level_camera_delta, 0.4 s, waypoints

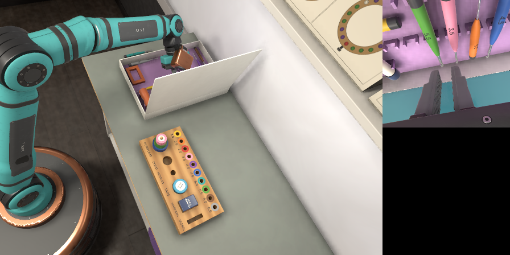R 117 894 689, 29 78 -55, 88 0 47, 15. Camera 1743, 16 87 47, 98 -18 0

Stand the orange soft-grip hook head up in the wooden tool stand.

R544514522500501499500
